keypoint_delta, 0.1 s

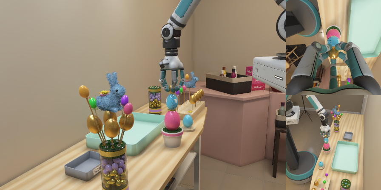R 125 227 1122, 0 100 0, -9 0 100, 27, tips 0 -20 146, 20 -7 147, 13 18 146, -13 18 147, -20 -7 146. Base. Camera 507, -1 22 98, 100 4 0

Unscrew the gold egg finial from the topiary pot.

R500503500513499520488499482t500516492i476508486m488480487r515480486l521509486
